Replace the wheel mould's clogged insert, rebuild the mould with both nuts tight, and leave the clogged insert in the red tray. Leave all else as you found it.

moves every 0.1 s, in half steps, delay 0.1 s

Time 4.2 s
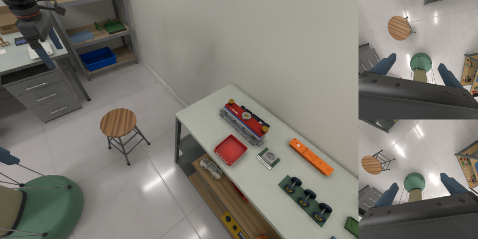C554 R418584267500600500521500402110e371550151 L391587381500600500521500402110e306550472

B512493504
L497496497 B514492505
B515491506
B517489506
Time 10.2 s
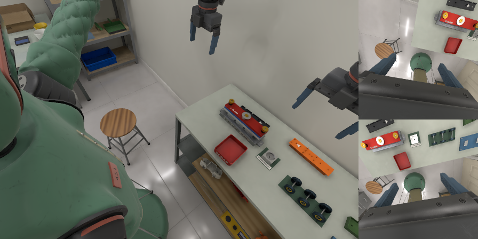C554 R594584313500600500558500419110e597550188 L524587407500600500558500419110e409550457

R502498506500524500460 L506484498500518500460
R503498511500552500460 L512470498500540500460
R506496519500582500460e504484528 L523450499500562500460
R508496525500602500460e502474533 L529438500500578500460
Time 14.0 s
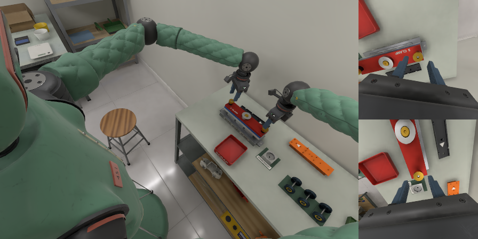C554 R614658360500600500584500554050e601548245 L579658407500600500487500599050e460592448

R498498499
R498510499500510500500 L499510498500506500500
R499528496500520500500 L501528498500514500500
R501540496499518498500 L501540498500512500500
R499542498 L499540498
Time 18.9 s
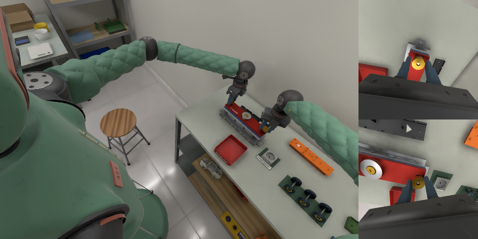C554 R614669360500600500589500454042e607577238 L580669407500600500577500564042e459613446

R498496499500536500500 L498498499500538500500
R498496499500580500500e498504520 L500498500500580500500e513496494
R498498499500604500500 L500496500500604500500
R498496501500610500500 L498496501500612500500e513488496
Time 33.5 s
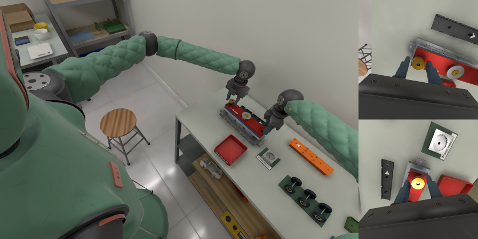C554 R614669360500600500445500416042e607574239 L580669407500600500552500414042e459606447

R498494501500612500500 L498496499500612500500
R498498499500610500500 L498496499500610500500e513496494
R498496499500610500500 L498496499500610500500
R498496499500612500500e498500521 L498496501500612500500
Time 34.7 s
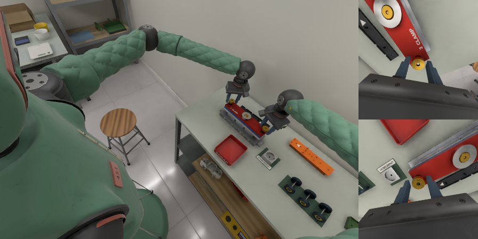C554 R614669360500600500486500599042e606568241 L580669407500600500405500530042e460599448

R498496499499614498500 L498496499500614500500
R498496499499614498500e497496524 L498496499500614500500e515498493
R498498499500610500500 L498498499500612500500
R498496501500612500500 L498496501500614500500e511496495
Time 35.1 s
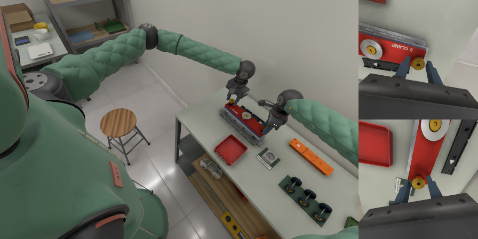C554 R614669360500600500562500578042e605565242 L580669407500600500457500590042e460597448

R498496501500584500500 L498496499500584500500
R498496499500540500500 L499496498499540498500
hold
L498498499500500500500
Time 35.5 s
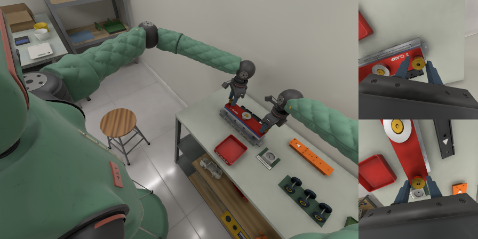C554 R614669360500600500587500549042e605564243 L580669407500600500494500600042e460597448

R498496501500500500476 L498498499500498500476
hold
hold
R498498499500476500500 L498496499500476500500
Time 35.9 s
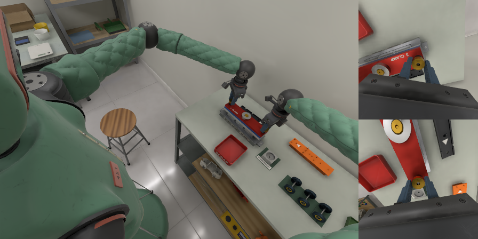C554 R614669360500600500587500549031e605564243 L580669407500600500493500600031e460597448

R498498499500440500500e502518512 L498496499500442500500
R499498498500410500500 L498496499500412500500
R499498498500394500500 L498496499500394500500
R499498498500390500500e503526510 L498496499500388500500e513512494
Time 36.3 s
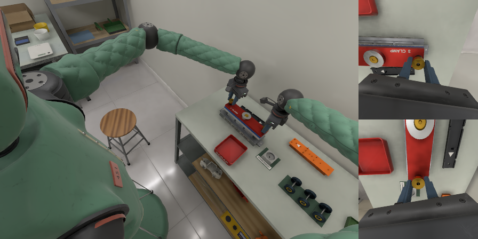C554 R614668360500600500547500589031e605566242 L580669407500600500441500581031e460598448

R499498498500390500500 L498496499500390500500
R499498498500388500500 L498496499500388500500
R499498498500388500500e503524510 L498496499500388500500e514520492
R499498498500386500500 L498496499500386500500
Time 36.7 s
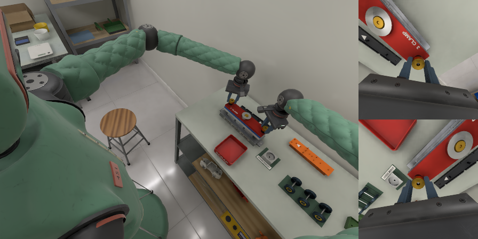C554 R614668360500600500470500595031e606568241 L580669407500600500401500514031e460600448

R498498499500386500500 L498496499500386500500e512514492
R498498499500386500500 L498496499500386500500
R498498499500390500500e502522512 L498496499500390500500e514516492
R498498499500390500500 L498496499500390500500
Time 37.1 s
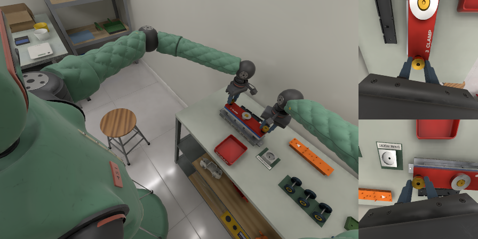C554 R614668360500600500406500534031e606571240 L580669407500600500428500430031e460601447

R498498499500388500500 L498496499500388500500e510514493
R498498499500386500500 L498496499500386500500
R498498499500386500500e500518515 L498496499500386500500
R498498499500386500500 L498496499500386500500
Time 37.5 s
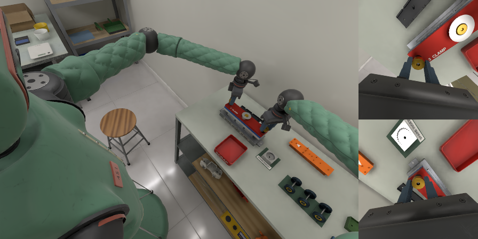C554 R614668360500600500406500465031e606573239 L580669407500600500491500400031e460604447

R498498499500386500500 L498496499500386500500e508514493
R498498499500388500500 L498496499500388500500
R498498499500386500500e500520515 L498496499500386500500
R498498499500390500500 L498496499499390498500
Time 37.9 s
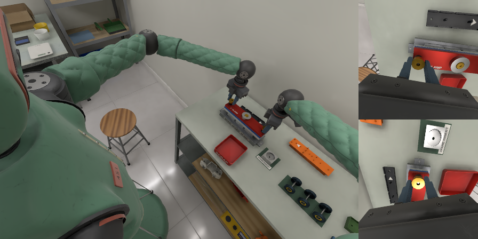C554 R614668360500600500471500404031e607574238 L580669407500600500573500432031e459606447

R498498499500390500500 L498496499500390500500
R498498499500388500500e499516517 L498496499500388500500e512520490
R498498499499388498500 L498496499500388500500
R498498499499386498500 L498496499500386500500e514520490
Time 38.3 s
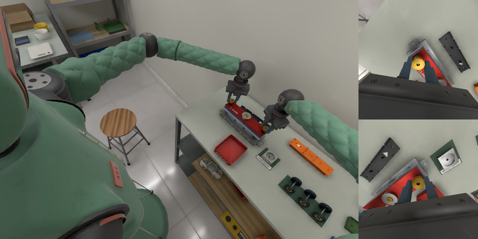C554 R614668360500600500548500412031e607575238 L580669407500600500600500505031e459609447

R498498499500386500500 L498496499500386500500
R498498499498400501500 L498496499500400500500e514518490
R498498499500430500500 L498496499500430500500
R498498499500462500500 L498496499500462500500
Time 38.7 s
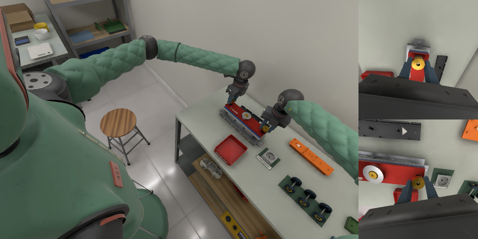C554 R614668360500600500588500453031e607577238 L580669407500600500581500559031e459612446

hold
L498496499500496500500
hold
hold
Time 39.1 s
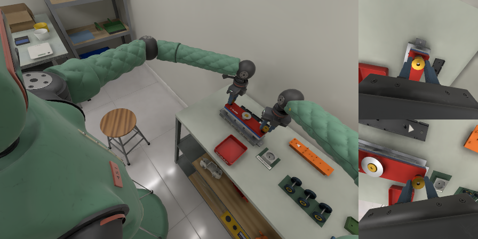C554 R614668360500600500591500459031e607577238 L580669407500600500577500564031e459612446

R498498499500500500511 L498496499500500500511
R498498499500506500500 L498496499500508500500
R498498499500544500500 L498496499500546500500
R498498499500586500500e498502520 L498496499500586500500e513490496
R498496499500608500500 L498496499500606500500
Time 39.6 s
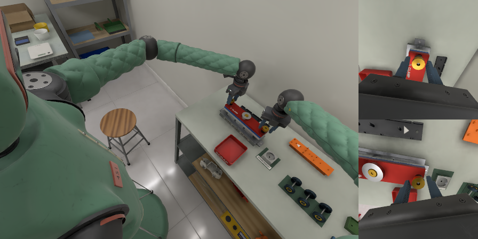C554 R614669360500600500567500426042e607577238 L580669407500600500596500528042e459611446

R498494499500612500500 L498496501500612500500
R498496499500610500500e498504521 L498498499500612500500e515494493
R500496500500614500500 L499498498500614500500
R498496501500614500500 L499496498500614500500e511486497
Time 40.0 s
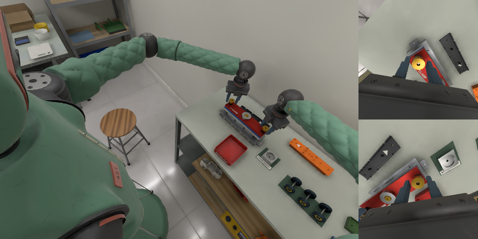C554 R614668360500600500503500400042e607575239 L580668407500600500591500458042e459608447

R498498499500612500500 L498498499500610500500
R498496499500612500500e499504517 L498494501500612500500
R498496499500614500500 L498498499500614500500
R498496501499614498500e498500521 L498496501500614500500
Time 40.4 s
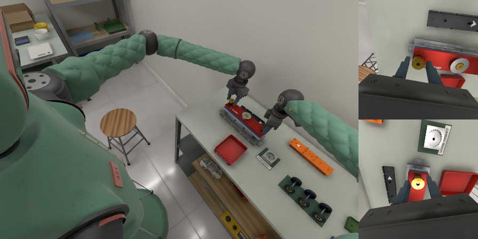C554 R614668360500600500430500428042e607574239 L580668407500600500534500406042e459605447

R498498499500614500500 L498498499500614500500
R498496501500614500500e498500520 L498496499500612500500e517494493
R498498499500612500500 L498498499500612500500
R498496499499612498500 L500496500500612500500e517494493
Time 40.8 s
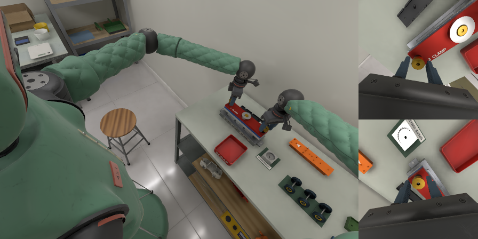C554 R614668360500600500400500503042e606572240 L580668407500600500454500411042e460602447

R498496499499610498500 L498498499500610500500
R498496499502614499500e498500520 L498496499500614500500e513494494
R498498499502612499500 L498496499500612500500
R499496498500610500500 L499494498500612500500
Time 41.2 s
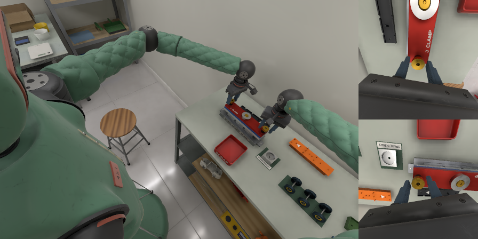C554 R614668360500600500432500573042e606569240 L580669407500600500404500470042e460600448

R498496499500614500500e498502521 L498496499500614500500e513498494
R499496498500612500500 L498498501500612500500
R498496499500612500500 L498496501500612500500
R498496501500612500500e497498524 L498498499500612500500e512502492
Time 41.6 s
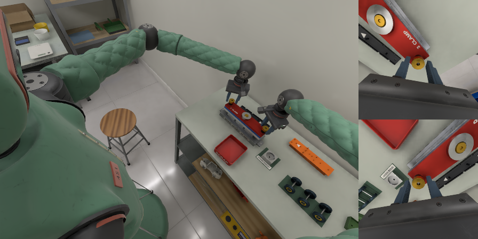C554 R614668360500600500506500600042e606568241 L580668407500600500413500549042e460599448

R498498501500614500500 L498498499499614498500
R498496499500612500500 L498496499499612498500e513496494
R498498499500612500500 L498498499500610500500
R498494501500584500500 L499494498500584500500
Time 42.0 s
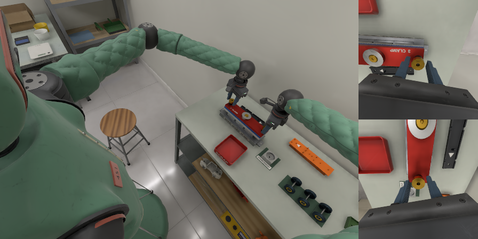C554 R614668360500600500582500557042e605565242 L580668407500600500484500599042e460597448

R498498499500540500500 L498498499500540500500
R498498499500510500500 L498496501500510500500
L498498499
R499496498500500500476 L499496498500500500476
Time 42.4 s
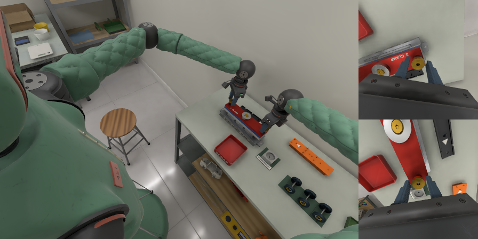C554 R614668360500600500587500549042e605564242 L580668407500600500493500600042e460597448

hold
R498496499500498500500 L498496499500498500500
R498496499500476500500e500512519 L498496499500476500500
R498496499500440500500 L498496499500440500500e511506495
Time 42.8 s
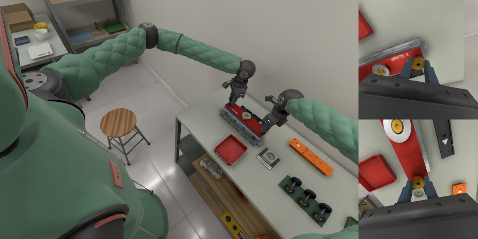C554 R614668360500600500581500559031e605564242 L580669407500600500482500598030e460597448

R498496499500412500500 L498496499500410500500
R498496499500396500500e503528511 L498496499500396500500
R498496499500390500500 L498496499502390499500
R498496499500386500500 L498496499500388500500
